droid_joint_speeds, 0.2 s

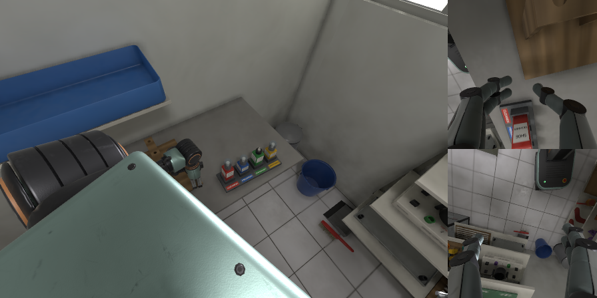R joints -6 76 124 76 -93 -57, 375 -404 368, 0 0 -100, 0 100 0, 126, tips 0 -75 146, 12 74 147, -12 74 147. L joints -22 31 108 25 -82 -113, 311 380 113, 3 6 -100, 55 84 7, 34, tips 0 26 145, 12 -25 146, -12 -25 146. Torso joints 924. Base. Head 40 55. Camera 107 46 875, 44 37 -82, 64 -77 0

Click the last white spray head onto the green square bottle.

[0.00, 0.00, 0.00, 0.00, 0.00, 0.00, 0.00, 0.000, 0.000, 0.000, 0.000, 0.000, 0.000, 0.000, 0.000, 0.000, -0.83, -0.07, 0.27, -0.38, 0.66, 0.45, 0.73, 0.000, 0.000, 0.000, 0.000, 0.000, 0.000, 0.000, 0.000, 0.000, 0.000, 0.000, 0.000, 0.00, 0.00, 0.00]
